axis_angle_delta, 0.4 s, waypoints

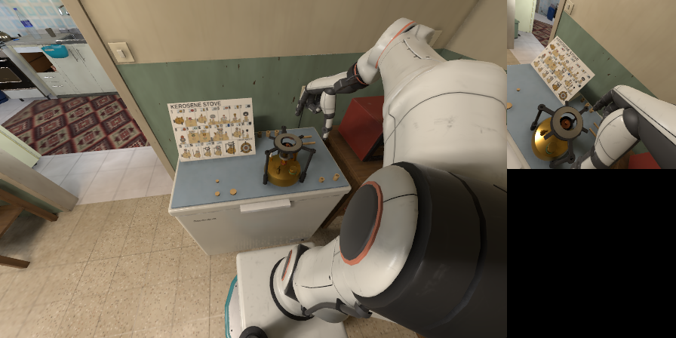R 505 -133 349, 3 2 -100, 94 33 4, 89, tips 21 -9 176, 21 141 178, 9 62 105, -14 57 94, -31 56 84. Base. Head -8 50. Camera 17 145 708, 64 -9 -77, -14 -99 0

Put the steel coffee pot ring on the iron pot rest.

done
